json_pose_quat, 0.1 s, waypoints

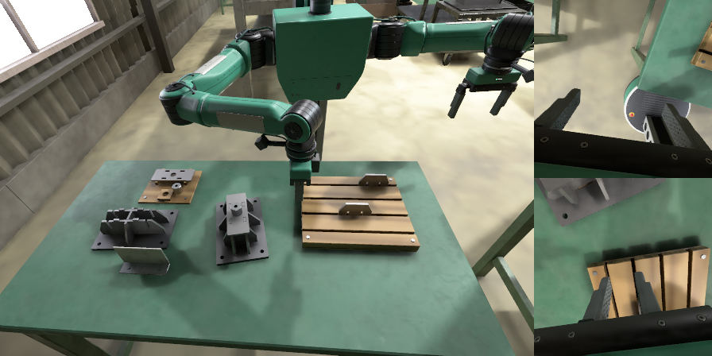R 636 -133 964, 0 -1 -100, -100 10 0, 32. L 450 385 1049, -1 0 -100, 0 -100 0, 110. Base. Camera 1129 -200 1476, -73 -2 -68, 3 100 -6
{"right": {"position": [0.636, -0.133, 0.964], "rotation": [0.004, 0.673, -0.740, 0.001], "gripper": 0.032}, "left": {"position": [0.450, 0.385, 1.049], "rotation": [0.002, 1.000, 0.000, -0.003], "gripper": 0.110}, "base": [0.000, 0.000, 0.000]}

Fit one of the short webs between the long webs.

{"right": {"position": [0.635, -0.057, 0.963], "rotation": [0.007, 0.690, -0.724, 0.000]}, "left": {"rotation": [0.000, 1.000, 0.000, -0.001]}}
